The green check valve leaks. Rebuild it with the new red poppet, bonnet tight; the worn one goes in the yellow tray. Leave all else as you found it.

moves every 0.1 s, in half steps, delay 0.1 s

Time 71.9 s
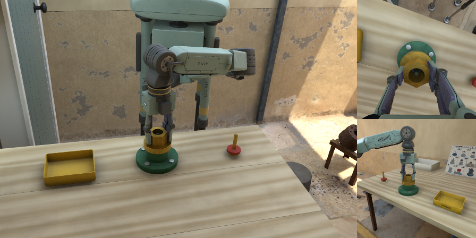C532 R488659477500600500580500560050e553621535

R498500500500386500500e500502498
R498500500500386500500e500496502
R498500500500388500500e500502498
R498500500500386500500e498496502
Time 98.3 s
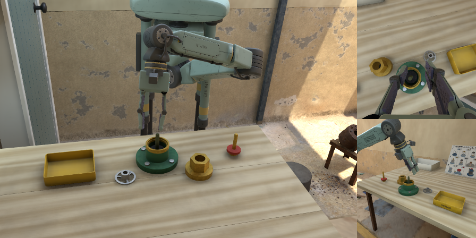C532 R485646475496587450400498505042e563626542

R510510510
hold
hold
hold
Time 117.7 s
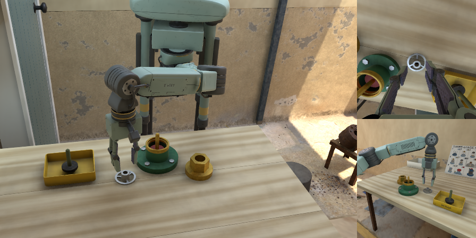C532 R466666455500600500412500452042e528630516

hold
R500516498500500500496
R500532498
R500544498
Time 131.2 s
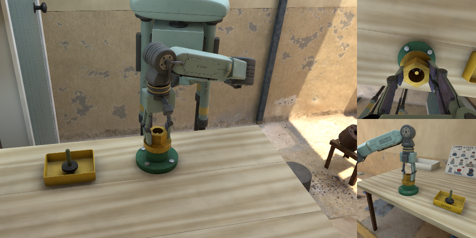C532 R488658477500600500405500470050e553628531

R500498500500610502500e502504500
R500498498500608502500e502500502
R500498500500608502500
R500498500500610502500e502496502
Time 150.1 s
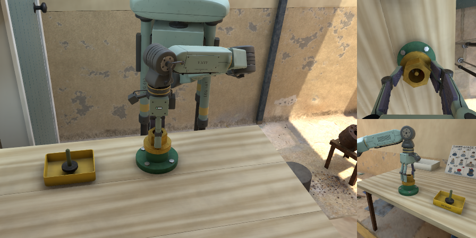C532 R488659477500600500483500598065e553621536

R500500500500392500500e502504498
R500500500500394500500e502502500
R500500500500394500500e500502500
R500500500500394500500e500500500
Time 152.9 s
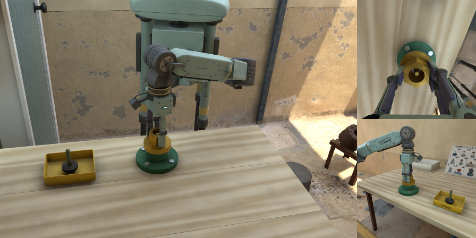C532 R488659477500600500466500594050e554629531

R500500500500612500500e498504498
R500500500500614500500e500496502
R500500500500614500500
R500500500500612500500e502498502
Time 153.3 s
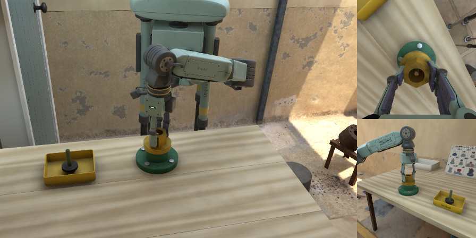C532 R488660477500600500545500590050e554629531

R500500500500614500500e500500500
R500500500500614500500e501490506
R500500500500614500500e500500500
R500500500500602500500
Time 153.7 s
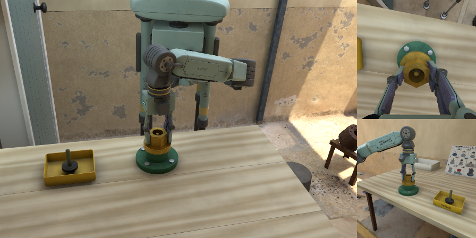C532 R488660477500600500595500530050e554629531

R500500500500584500500e500500500
R500500500500564500500e501488506
R500500500500548500500
R500500500500534500500
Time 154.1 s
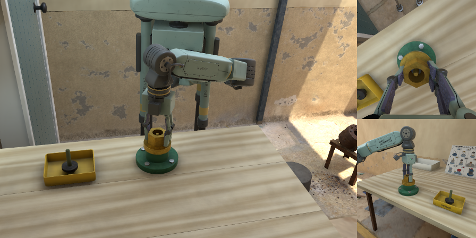C532 R488660477500600500595500470050e554629531

R500500500500524500500
R500500500500514500500
R500500500500508500500
hold
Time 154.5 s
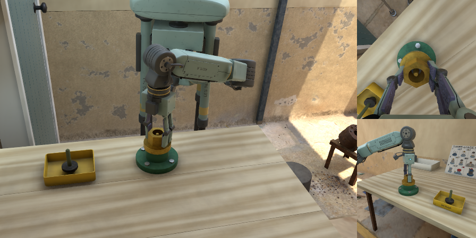C532 R488660477500600500589500455050e554630531

hold
R500498500500506500540
R500496500500506500540
R500496500500506500540
R500492500500504500540
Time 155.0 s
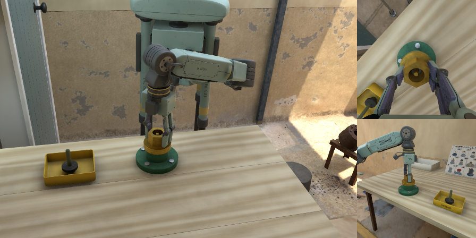C532 R488659477500600500588500453055e553630531

R500474500500502500540
R500454500498500502540
R500438502491494503540
R499434504483486505500
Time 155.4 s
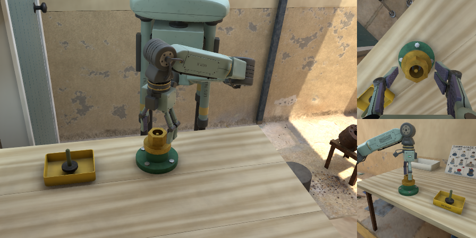C532 R488654477500600500588500452088e552628531

R501438508477482506500
R503448515472480507500
R504456525472480507500
R505462531472480509500
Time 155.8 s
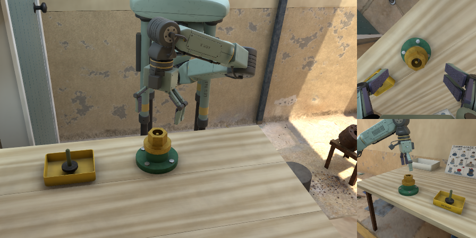C532 R488642479497599485593497462120e555622537

R503472537472480507500e537486553
R505482541474480508500e537488555
R505490540481484507500
R505494531485490505500
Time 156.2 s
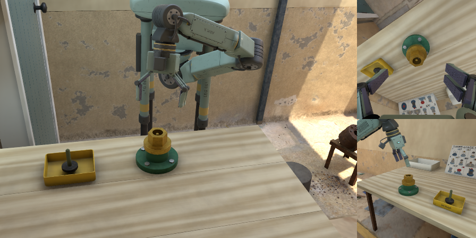C532 R489636486496593464597496477119e562619547

R503498517
hold
hold
hold
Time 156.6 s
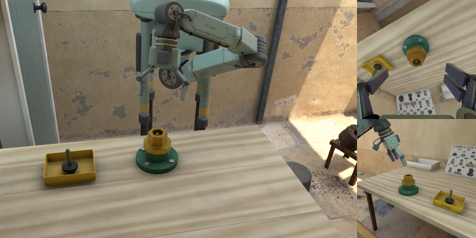C532 R489635491495590458598497482119e566619552

R500500500500498500500
hold
hold
hold
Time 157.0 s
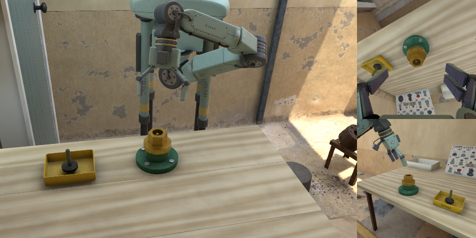C532 R489635491496591458598497483119e566618552

hold
hold
hold
hold
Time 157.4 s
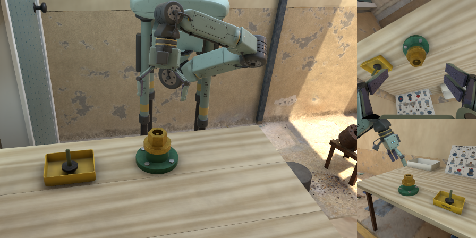C532 R489635491496591458598497483119e566618552

hold
hold
hold
hold
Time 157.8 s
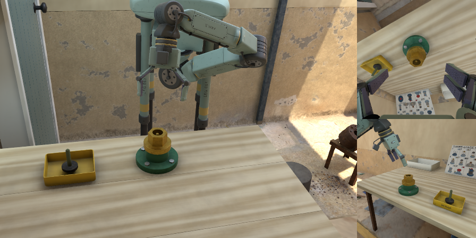C532 R489635491496591458598497483119e566618552

done
